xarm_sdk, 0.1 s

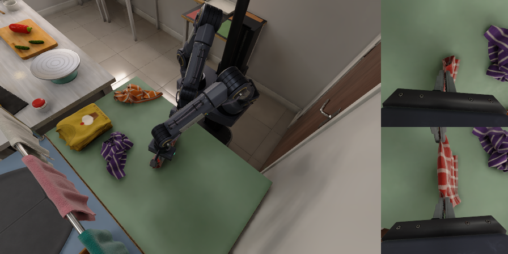R 423 50 925, 37 6 -93, 30 -95 6, 4. L 584 99 925, 6 -5 -100, 30 -95 7, 4. Base. Camera 773 366 1747, -43 -29 -86, -65 75 7
right.set_servo_cartesian([423.2, 50.2, 924.6, 176.5, -21.9, 18.9])
right.set_gripper_position(28)
left.set_servo_cartesian([584.4, 99.5, 925.5, 176.0, -2.6, 17.7])
left.set_gripper_position(29)
base.move(0.0, 0.0, 0.0)

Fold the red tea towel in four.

right.set_servo_cartesian([427.3, 18.0, 948.9, 176.5, -21.8, 25.4])
right.set_gripper_position(0)
left.set_servo_cartesian([582.3, 85.8, 949.7, 176.0, -2.5, 24.2])
left.set_gripper_position(10)
base.move(-0.1, -0.1, 0.0)
